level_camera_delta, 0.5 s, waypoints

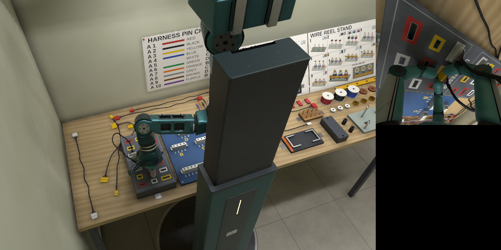R -135 1093 749, -8 97 24, -32 -25 91, 19, tips 0 -12 136, 17 10 138, -18 10 139. Base. Camera 1924, 1 75 67, 100 -2 0

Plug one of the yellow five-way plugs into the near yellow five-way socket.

R501512500499500499484t500500500i472484473m529484473 B499500500
